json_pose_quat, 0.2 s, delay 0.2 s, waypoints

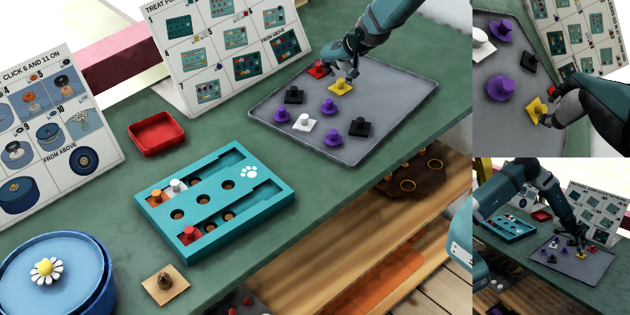R 699 -93 868, 8 -30 -95, 97 25 0, 19, tips 15 23 124, 15 70 125, 6 44 74. Camera -222 764 1785, 63 -36 -68, -57 -82 -9
{"arm": {"position": [0.699, -0.093, 0.868], "rotation": [0.124, 0.607, 0.780, -0.096], "gripper": 0.019, "thumb": [0.015, 0.023, 0.124], "index": [0.015, 0.070, 0.125], "middle": [0.006, 0.044, 0.074]}}

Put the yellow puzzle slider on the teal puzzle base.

{"arm": {"position": [0.700, -0.097, 0.856], "rotation": [0.124, 0.604, 0.782, -0.095], "middle": [0.006, 0.044, 0.073]}}
